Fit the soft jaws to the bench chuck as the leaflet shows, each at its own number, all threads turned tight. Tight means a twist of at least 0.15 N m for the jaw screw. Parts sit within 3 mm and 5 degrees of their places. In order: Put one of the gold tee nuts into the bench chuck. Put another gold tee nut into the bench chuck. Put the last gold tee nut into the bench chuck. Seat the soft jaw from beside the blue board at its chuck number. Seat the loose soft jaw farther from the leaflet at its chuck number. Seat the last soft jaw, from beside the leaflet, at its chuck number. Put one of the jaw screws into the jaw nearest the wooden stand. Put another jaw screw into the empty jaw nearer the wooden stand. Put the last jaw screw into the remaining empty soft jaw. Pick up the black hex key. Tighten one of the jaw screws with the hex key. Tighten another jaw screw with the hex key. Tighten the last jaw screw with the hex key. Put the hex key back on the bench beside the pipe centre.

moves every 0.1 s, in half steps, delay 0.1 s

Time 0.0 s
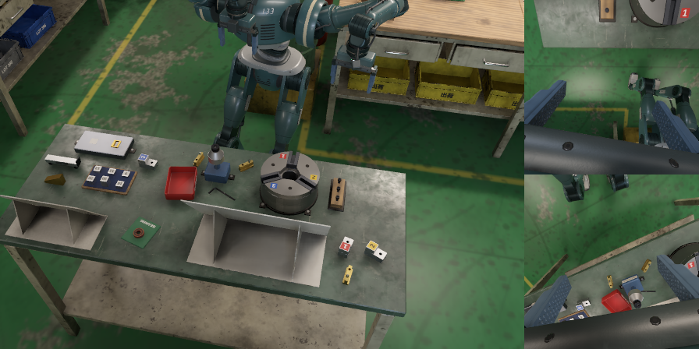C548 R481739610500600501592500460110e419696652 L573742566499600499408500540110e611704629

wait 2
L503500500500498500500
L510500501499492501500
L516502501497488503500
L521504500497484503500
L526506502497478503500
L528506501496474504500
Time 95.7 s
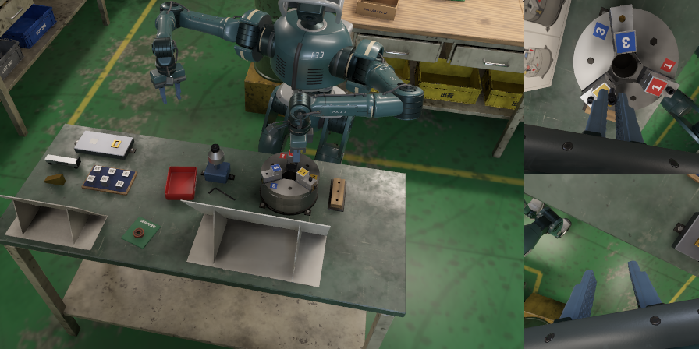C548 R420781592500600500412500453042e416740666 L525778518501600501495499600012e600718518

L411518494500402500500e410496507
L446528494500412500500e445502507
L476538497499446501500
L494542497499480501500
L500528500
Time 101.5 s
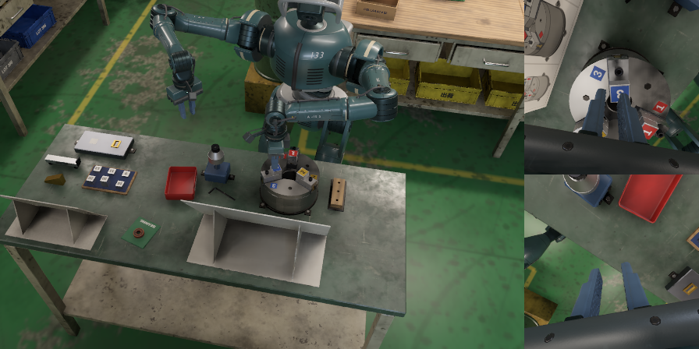C548 R440776564500600500423500437026e414727638 L514783516501600499493501600017e586720517

R581510390499488499500e539478374 L624488483500480500500
R580520391499486499500e547490380 L625492484501482499500
R576536393499486499500 L625496484501484499500
R572552397497484500500 L627498483501484499500
R562576411499484501500 L625500481500484500500e614524547
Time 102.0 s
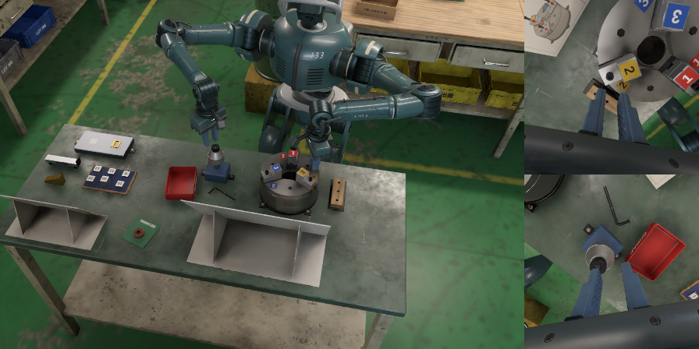C548 R461782535500600501431501427026e425721605 L547780512500600499476501597017e617721521

R552596425499484501500 L624500483499484499500
R533612449497486500500 L622500484500484497500
R517618469499488499500 L625502484501482499500
R504594487 L621502483501480499500
R500560497 L611502485500478497500
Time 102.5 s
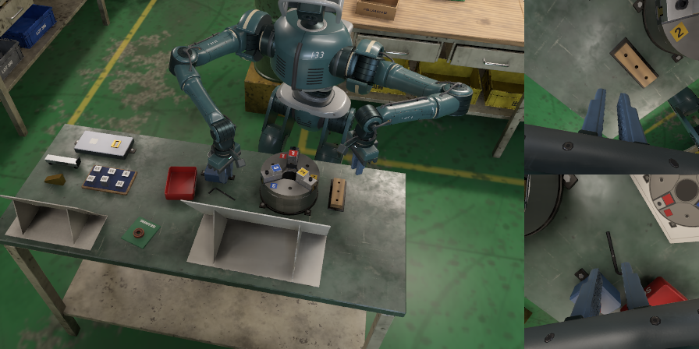C548 R472809521500600501441501419026e436734585 L580781508499600500460500592017e646731536

R497530500 L586502489499476499500
L553502492500480500500
L525502496501488499500
L507500498
hold
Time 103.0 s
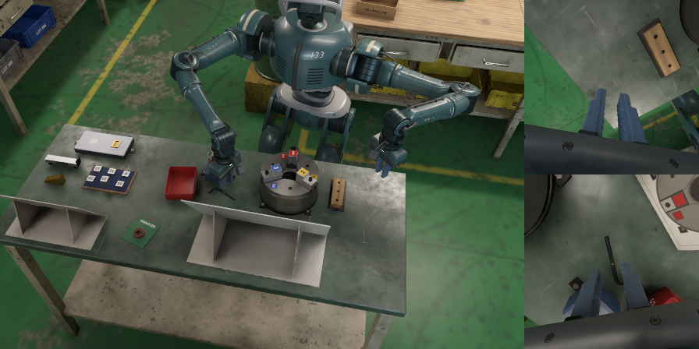C548 R472815521500600500441500419026e437739584 L596782506500600500446499584017e657739548

hold
R504520498
R508542497500502500500
R508562497
R506564497500502500500
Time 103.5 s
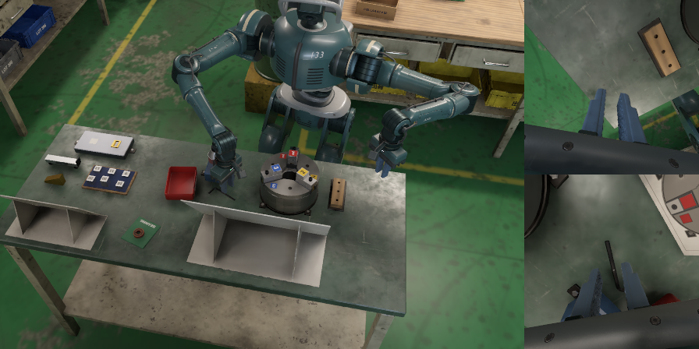C548 R473820520500600500440500420026e437741583 L596781506500600500447500584017e656739547

R503550500
R501530499
R500514500
R500504500
hold
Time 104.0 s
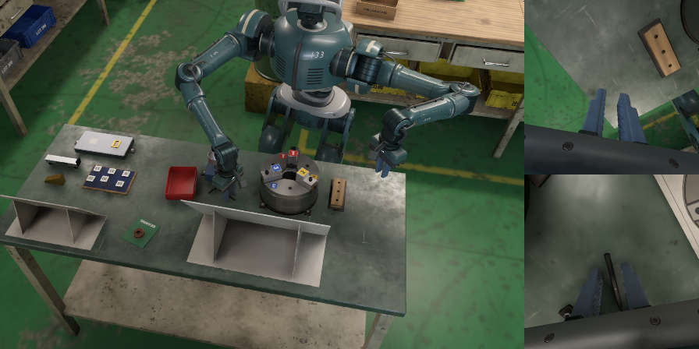C548 R474830520500600500440500420026e440747582 L595781506500600500447500585017e656739547

R500498500500502500474
hold
R500500500
hold
hold
hold
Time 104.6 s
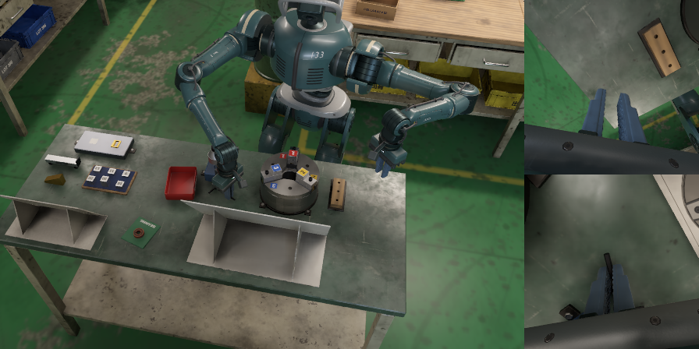C548 R474830520500600500439500421005e439747582 L595781506500600500447500585017e656739547

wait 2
R500478500
R500452500e493466505
R500416500
R501394501 L497500500501498501514
R500382500 L480498507512490508500
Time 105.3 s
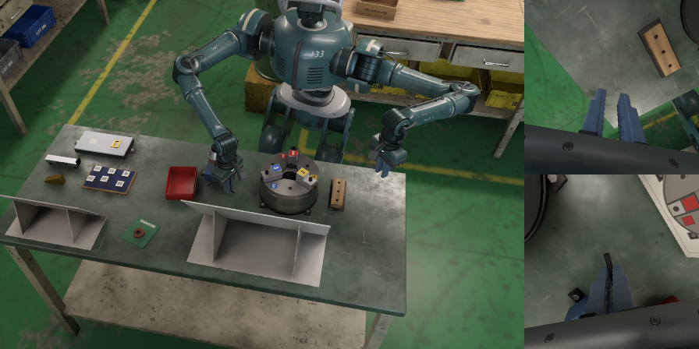C548 R474817520500600500439500421005e438741583 L595781506500600500446500584017e656738547

R500382500500498500500 L454494512521482516500
R501386501 L413486521527476521500
R503396503503506497500 L377480526529474524500
R516422503514532488500 L357476529527474524500e442460445
R534450504524560473500e519490488 L354476530525476523500e435458446
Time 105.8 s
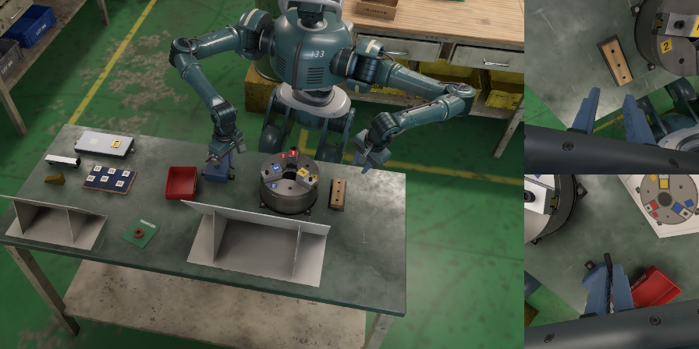C548 R474787520502600501436502423005e437727586 L575778510482596519434474570031e650734540

R560466503527576465500 L353474528522478523500e434466451
R578474501524582459500 L353472528520480526500e431474454
R592484497516582455500 L353472528520478529500e434484459
R596486493509582451500 L354472527521474530500e437488465
R586490489503580452500 L379476520521472533500
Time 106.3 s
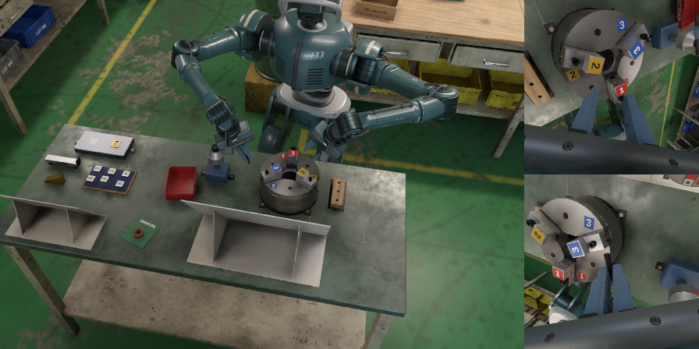C548 R493780520541591506410541485005e439728585 L536771518456585531431447548031e632725527

R572492487496578453500 L410480516519472536500
R549494488492568461500 L444498511513482525500
R527496492490552469500 L468514511
R508498494492530482500 L478520510
L486518506
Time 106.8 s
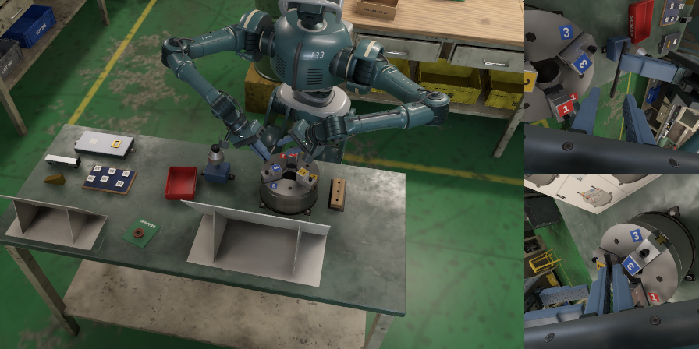C548 R507778517563571471435570530005e429732594 L517770521437571532436429531031e625728522

L494510503
L499504501
hold
hold
L498504514
L494510527499500501500
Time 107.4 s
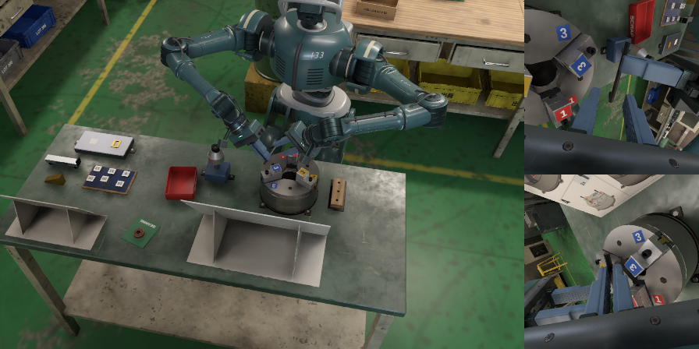C548 R507778517564571469437571531005e428732595 L516772522437571531436429531031e623728521

L487518535
L483524533499502501500
L484524523e481494494
L486518512e483494495
L490510505e490498496
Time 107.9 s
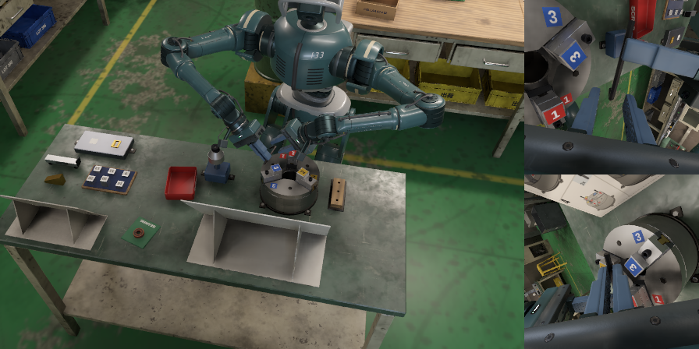C548 R507778517563571469436571531005e428732595 L513777529436571531437429532031e621728521

Le496500499
hold
L503498500499500499470
hold
L500500500
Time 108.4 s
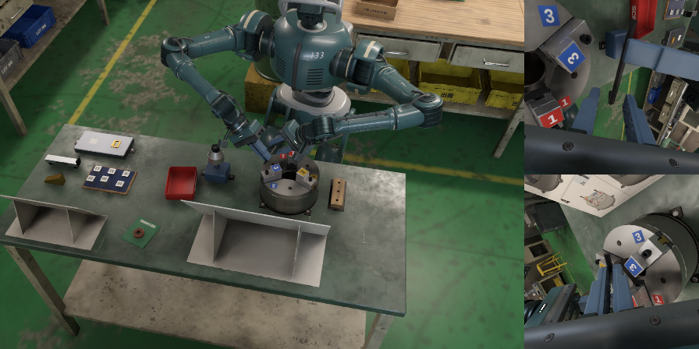C548 R507778517563571469436571531005e428732595 L511778530436571531437429532027e620728520

hold
hold
hold
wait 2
R500500500500500500516
hold
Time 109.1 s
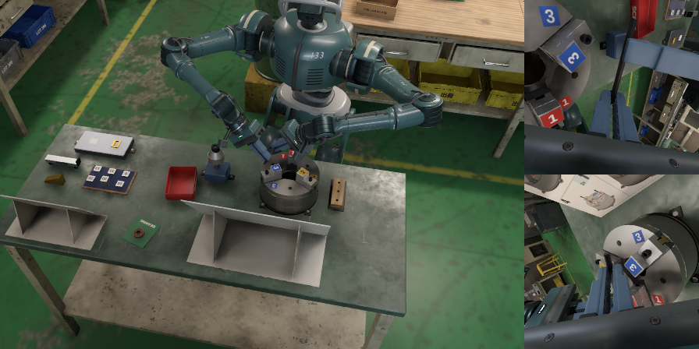C548 R507778517563571469436571531005e428732595 L511778530437571531437430533006e620727520

hold
hold
hold
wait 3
R493492505
R486484509
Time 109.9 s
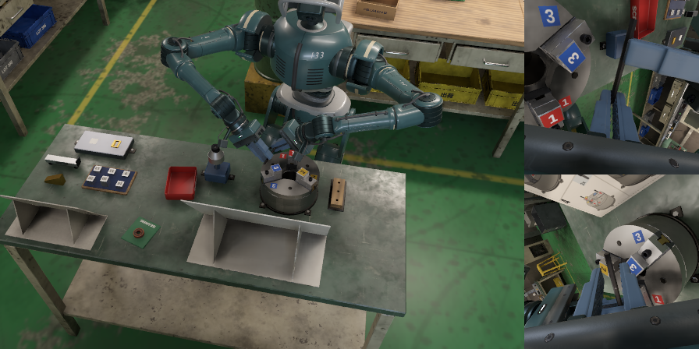C548 R507778517563571469436571531021e428732595 L511778530437571531437430533005e620727520

R479474511
R474474514501502501500 L501500501501502499500
R463486523506510511500e490462529 L506502505495516490500
R449500535512518522500 L512502511486536479500
R429508557514522526500 L527500524476554470500
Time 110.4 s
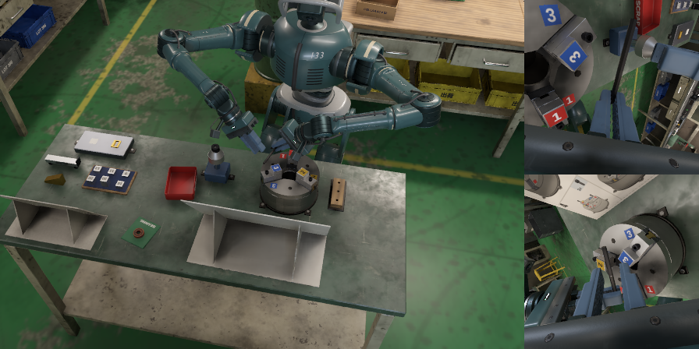C548 R499773522558575468434566536021e425728601 L512778531443575534437434539005e618727520

R409512577515522525500 L540500536469568466500
R401512585514520521500 L549500544460574466500
R401512585514516518500 L553500546455576472500e451444509
R402512587513514515500 L549504542452576478500
R402510587513514515500 L541510532453572484500
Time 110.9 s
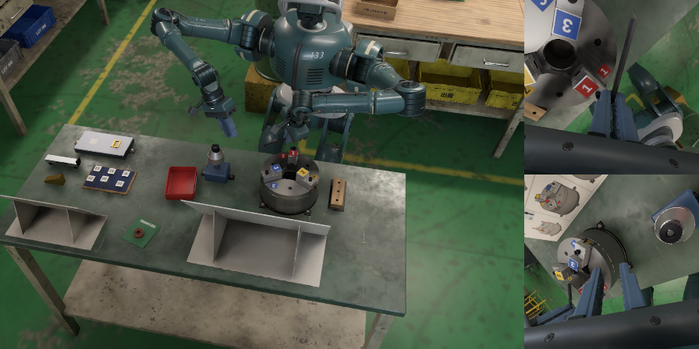C548 R475776542536588470431547555021e418721621 L524778541488596525465472589005e605717519

R399512587513514515500e483518598 L525514517459560492500
R399512587515514513500 L512512505470544497500
R402510587515514513500 L504508501484524499500
R401510585516514515500
R401512588516516515500
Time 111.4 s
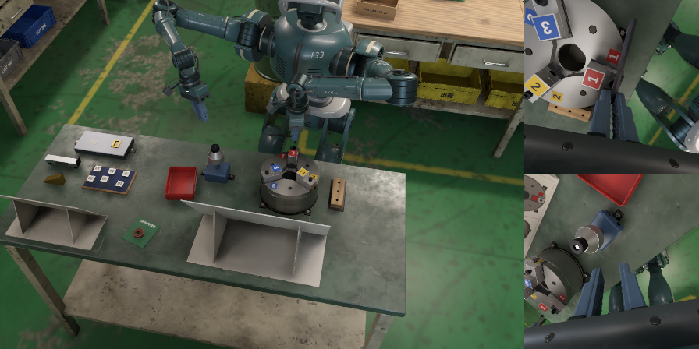C548 R448778566521595477435531569021e414728648 L529781544500600500504500600005e598710522

R401510588518516516500
R402510587521518516500
R409508582523520516500
R432506563523520516500
R457504539522518515500
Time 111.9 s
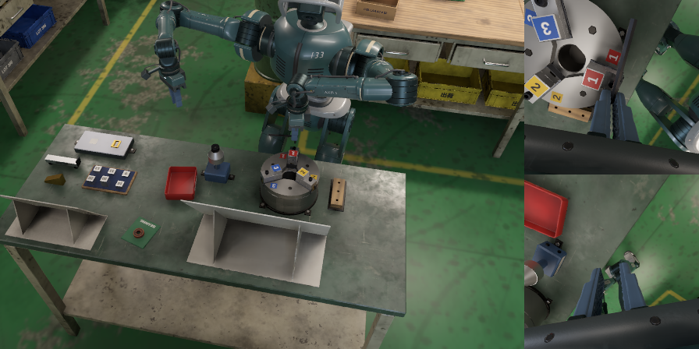C548 R424781588505600492445510583021e416739666 L528781544500600500504500600005e598710522

R478502518515512508500
hold
R499500501501500501500
hold
L500502500500500503500
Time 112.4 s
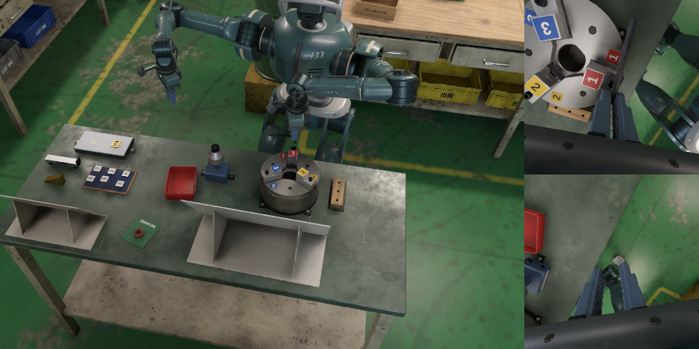C548 R420781591500600500450500587021e416739666 L528781544500600500504500600005e598710521

L501510501502500513500
L503520503501500523500
L501526501501500525500e545520498
L499524501501500520500
L499518501502496510500
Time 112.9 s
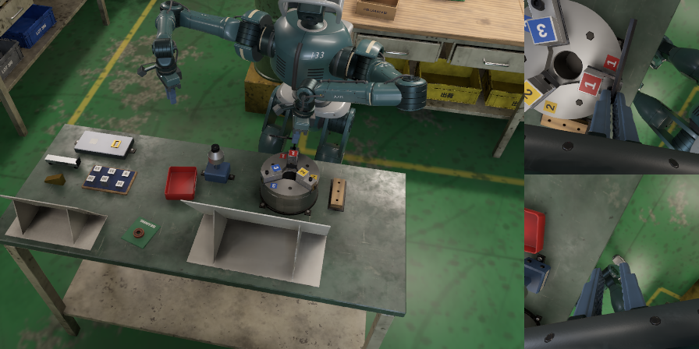C548 R420781591500600500450500587021e416739666 L529786545485599501504500600005e605713521

L500512500
L501506499500502500500
L504504498499508501500
L504506501498506496500
L503506503499498489500
